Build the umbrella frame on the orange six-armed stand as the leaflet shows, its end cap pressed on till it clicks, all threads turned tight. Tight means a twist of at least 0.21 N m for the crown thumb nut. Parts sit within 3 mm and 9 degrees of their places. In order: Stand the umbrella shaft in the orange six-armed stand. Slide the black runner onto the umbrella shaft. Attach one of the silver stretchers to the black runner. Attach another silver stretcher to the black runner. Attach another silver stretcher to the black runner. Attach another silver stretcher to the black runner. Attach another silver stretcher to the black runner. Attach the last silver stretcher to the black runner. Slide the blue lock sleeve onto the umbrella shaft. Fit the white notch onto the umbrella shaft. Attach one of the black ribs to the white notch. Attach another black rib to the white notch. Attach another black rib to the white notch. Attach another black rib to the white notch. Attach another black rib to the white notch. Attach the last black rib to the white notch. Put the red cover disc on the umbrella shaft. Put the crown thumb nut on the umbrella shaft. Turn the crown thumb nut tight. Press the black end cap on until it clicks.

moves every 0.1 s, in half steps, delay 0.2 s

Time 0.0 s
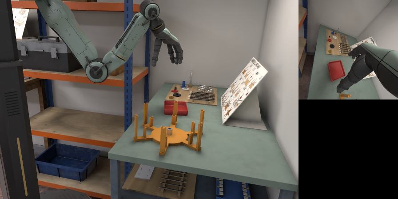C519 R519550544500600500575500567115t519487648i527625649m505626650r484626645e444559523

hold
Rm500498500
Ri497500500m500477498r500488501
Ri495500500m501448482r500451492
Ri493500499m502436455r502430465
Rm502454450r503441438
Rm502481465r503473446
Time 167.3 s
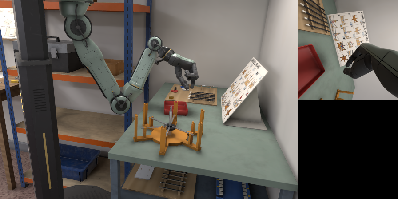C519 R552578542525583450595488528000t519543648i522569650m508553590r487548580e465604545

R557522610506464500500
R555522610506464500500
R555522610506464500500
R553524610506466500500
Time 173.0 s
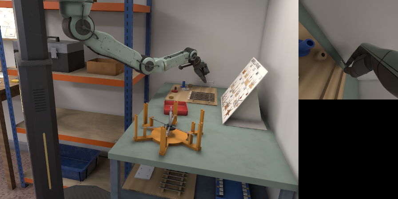C519 R597600662551586497529487595000t519547648i522567650m508554576r487551567e494562584

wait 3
R500496500
R500488500e500488500
R500476500e500474500
R500464500e500464500
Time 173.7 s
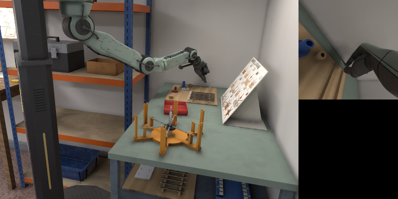C519 R597599662551586497529487595000t519547648i522567650m508554576r487551567e494561584

R500454500e500460502
R500452500e500460502
R500458498e500462500
R500462498e498462500
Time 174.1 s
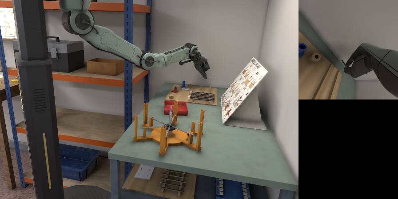C519 R598590662551586497529486595000t519547648i522567650m508554576r487551567e494553585

R500462500e498460500
R500460500e500460502
R500458500e500462502
R500462500e500464502
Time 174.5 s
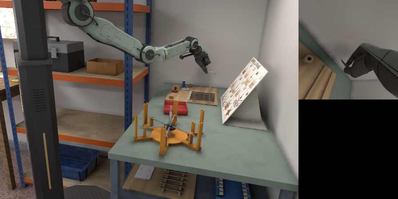C519 R598581662551586497529487595000t519547648i522567650m508554576r487551567e494544584

R500466500e498464500
R500464500e498462500
R500460500e498460500
R498460500e498460502
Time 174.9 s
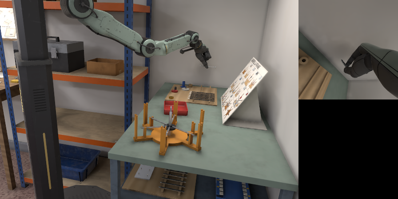C519 R598573662551586497529487595000t519547648i522567650m508554576r487551567e494536584

R498460500e498460500
R500460500e500458500
R502464500e500460500
R500476500e498466500
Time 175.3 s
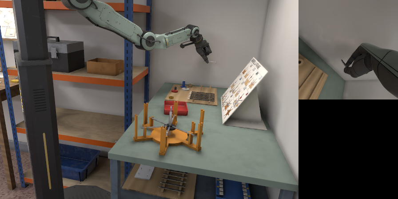C519 R597564662551586497529487595000t519547648i522567650m508554576r487551567e494527584

hold
R500498500
hold
hold
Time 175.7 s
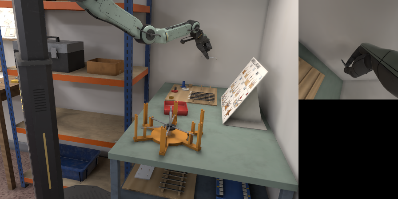C519 R597560662551586497529487595000t519547648i522567650m508554576r487551567e494522584

hold
R501488480500508502500
R501480456500516504500
R500480430504524508500
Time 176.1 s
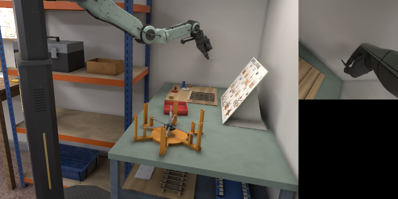C519 R598559662551586496530487595000t519547648i522567650m508554576r487551567e494523584

R497482408506532510500
R491488394506540508500
R483494391506542506500
R471498391508544504500
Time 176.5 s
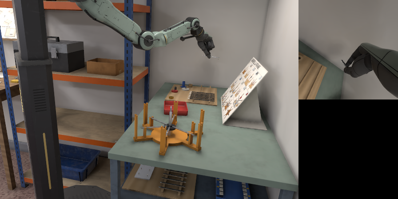C519 R597555644544589490549486586000t519547648i522567650m508554576r487551567e490534576

R463500387508548502500
R455504387506550500500
R451508390504550498500
R447512394500550496500
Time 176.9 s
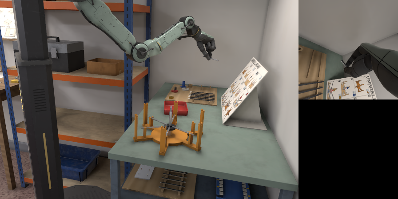C519 R590555623538591483572482567000t519547648i522567650m508554576r487551567e483545569

R445514396498552496500
R445516396498552496500
R447516396496550496500
R449518396494550498500
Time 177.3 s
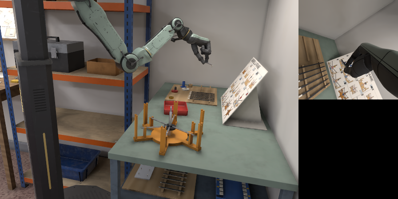C519 R578557598533591473591477535000t519547648i522567650m508554576r487551567e471557562

R449522396494552498500
R453524397494552500500
R455524395492550502500
R459524393492550502500t503512496m500500499
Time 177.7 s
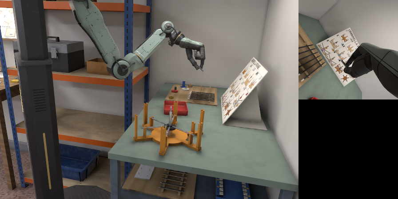C519 R565562572521589460596474494000t519547648i522567650m508554576r487551567e460564555

R461528391494550504500
R465528389496550506500
R469530387496552506500
R474532385496552506500
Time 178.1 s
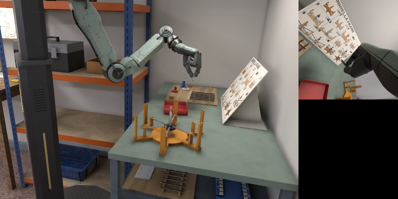C519 R554568548504588453588475460000t520547648i522567650m508554576r487551567e457567550

R476534383496550508500
R478536381498548508500
R480536381500548508500
R484540381502546508500
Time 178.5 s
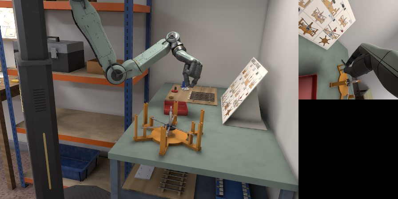C519 R547575523481587454568478430000t520547648i522567650m508554575r487551567e460566544

R488542384504546506500
R489542392504542506500
R493542404504534504500
R494544424504528502500
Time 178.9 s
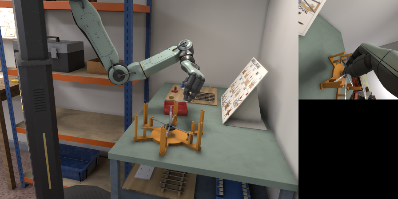C519 R543583500465587465544483412000t520547648i522567650m508554575r487551567e465564538

R496544444504522502500
R497540466502512502500
R500532484500504500500
R500520496
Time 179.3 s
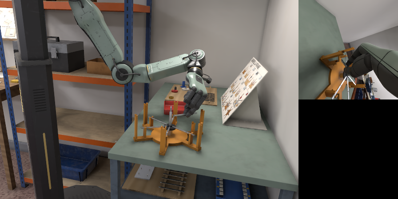C519 R541594483455586478522487403000t520547648i522567650m508554575r487551567e472561529

hold
R500500500
hold
hold
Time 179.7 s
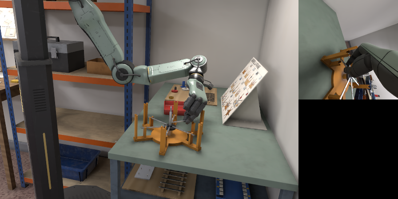C519 R541597482455586479521487403000t520547648i522567650m508554575r487551567e471561529

R500500500
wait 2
R502504502500502500500
R504506504500504500500
R502506504
R500504502
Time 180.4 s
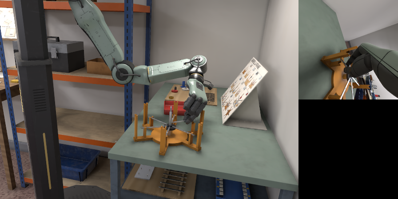C519 R541598482455587479520487403000t520547648i522567650m508554575r487551567e472561529

R498504500
R500504500
R500506500
R500504500
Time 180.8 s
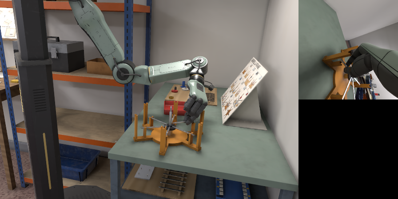C519 R541599482454587479520487403000t520547648i522567650m508554575r487551567e472561529

R500502500
hold
hold
hold
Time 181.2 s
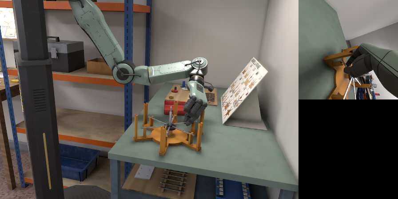C519 R541600482454587479520487403000t520547648i522567650m508554575r487551567e472561529

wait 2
R500504500
R500506500
R500506500
R500506500
hold
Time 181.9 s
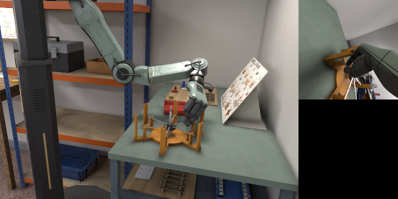C519 R541601482454587479520487403000t520547648i522567650m508554575r487551567e472561529

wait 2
Rt501506498i501494498
Rt499500500i500499500
Rt500499500i500501500
hold
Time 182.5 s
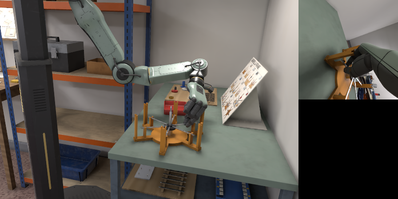C519 R541601482454587479520487403000t520546648i522567650m508554575r487551567e472561529

Rt501500500i500501500
Rt501499500i500501500
Rt500498500i499502500
hold
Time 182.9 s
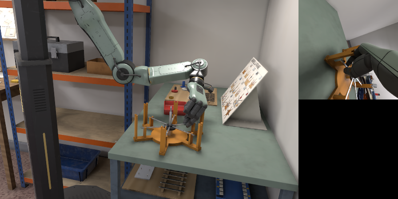C519 R541601482454587479520487403000t520545649i522569650m508554575r487551567e472561529

Rt500498500i500501500m500500502r500499502
Rt500498500r500498506
Ri500501500m500499508r500498509
Rm500499505r500498508
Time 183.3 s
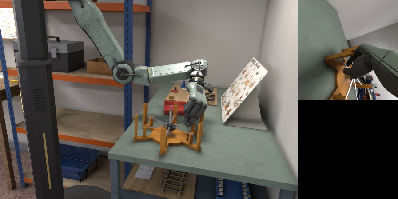C519 R541601482454587479520487403001t520542649i522571650m508554576r487551568e472561529

Rt500499500m500499508r500499506
Rm500500506r500500504
Rm500500506
R500488500t500496500i499504500
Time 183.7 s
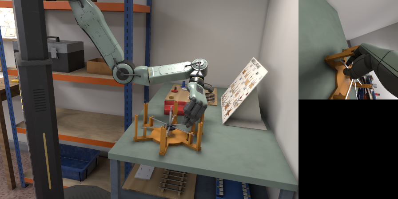C519 R541601482454587479520487403002t520541649i522571650m508552585r487548578e472561529

R498464500t500493500i499508500m500500502
R500448510500498498500t500492500i499509500
R503444526500492494500t500494500i499506500
R508448552500480488500
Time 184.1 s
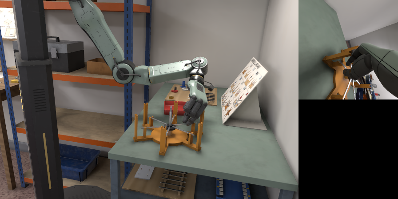C519 R541596482455587479520487403010t520536649i521577650m508553589r487549579e472561530

R511454586503470480500
R513464610505464478500
R514476622509460476500
R516488627513460478500
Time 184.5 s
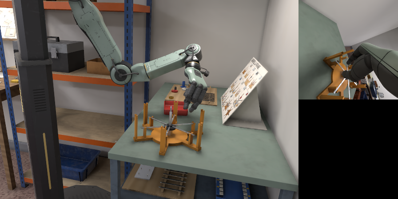C519 R544585497470592474535485408016t519532649i520581650m508553590r487549579e465565536

R516494629515460480500
R516500629517460483500
R514504628518462485500
R514506628520464487500
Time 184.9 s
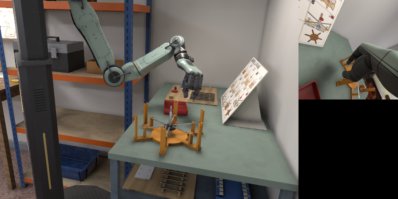C519 R549582521491596475556484419016t519532649i520581650m508553590r487549579e457568541

R514508628522464489500
R514510628522464491500
R514510626522466493500
R514510628522466495500
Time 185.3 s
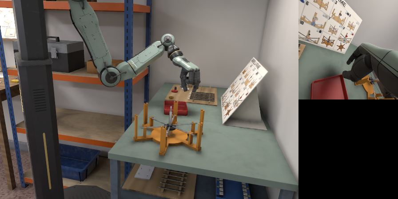C519 R553584553508599490578488438016t519532649i520581650m508553590r487549579e451569546

R512510628522468495500
R512510628522468497500
R512512628522468499500
R512510626522468501500
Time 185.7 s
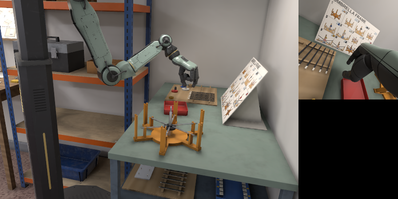C519 R556585578512599505589491455016t519532649i520581650m508553590r487549579e452569549

R510510628522468501500
R510510628522468501500
R508510628520470501500
R508508630520470503500
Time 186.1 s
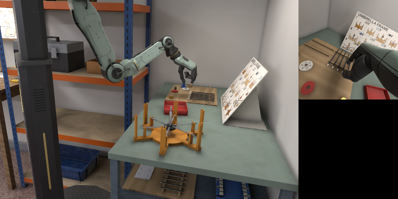C519 R559588611508597524598497480016t519532649i520581650m508553590r487549579e457565557

R508510628520470503500
R506510622518472503500
R505512610518474503500
R503514594516478502500
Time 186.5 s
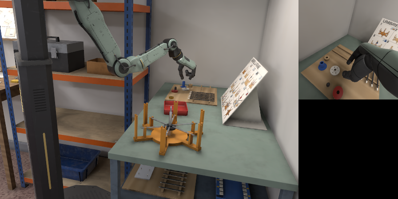C519 R561590640499593537600500503016t519532649i520581650m508553590r487549579e465559566

R502520576512484500500
R500524552508488500500
R499530528506494500500
R500526512504498500500
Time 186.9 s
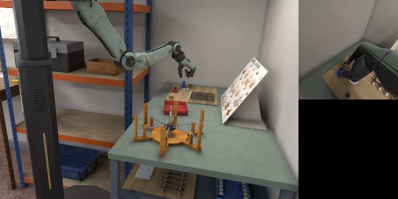C519 R562594659491589544598501518016t519532649i520581650m508553590r487549579e471553572

hold
hold
hold
hold
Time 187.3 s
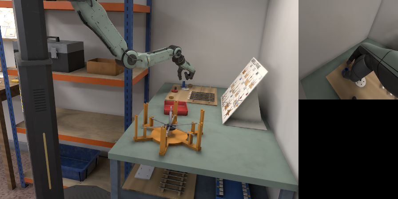C519 R562597662490589545598501520016t519532649i520581650m508553590r487549579e471553572

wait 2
R500518502
R500536502502500498500
R500538502
R500530500
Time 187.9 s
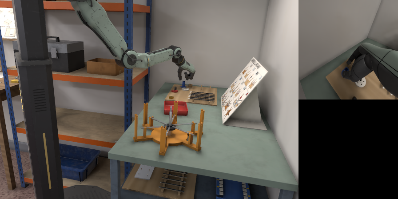C519 R562599662490588546598501520016t519532649i520581650m508553590r487549579e471553572

R500516500
hold
R500500500
hold
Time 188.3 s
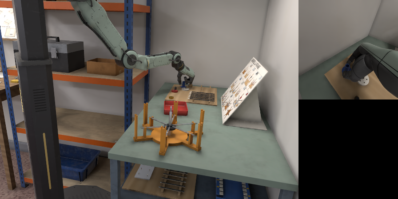C519 R562606662491588546598500520016t519532649i520581650m508553590r487549579e471553572

Rt500502500i500499500
Rt500505500i500496500
Rt500505500
Rt500504500i501496500
Rt500504500i501496500
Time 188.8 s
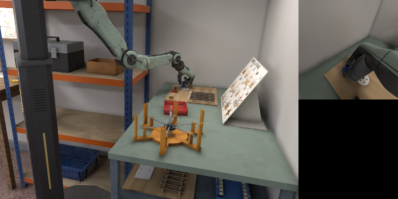C519 R562606662491588546598499520012t520535649i520579650m508552590r487549579e471553572

Rt500504500i501496500
Rt500504500i500496500
Rt500501500i500498500
Rt500503499i500496499m500500499
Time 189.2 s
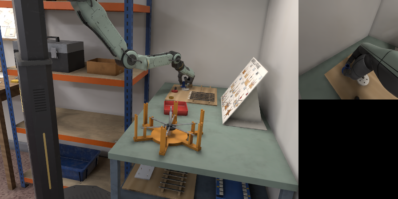C519 R562606662491588546598499520005t520539649i521574650m508552590r487549579e471553572

Rt500508497i501492497m500500496r500500497
Rt501512496i502488496r500500496
Rm500500496
Rm500500496r500500497
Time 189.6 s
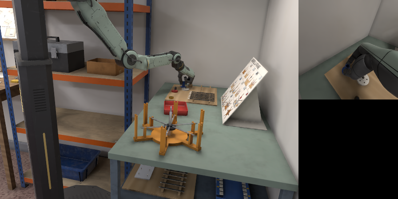C519 R562606662491588546598499520003t519540648i521572650m508553586r487549577e471553572

Rt502511497m500500496r500500497
Rm500500496r500500497
Rm500500496r500501497
Rm500500496r500501497
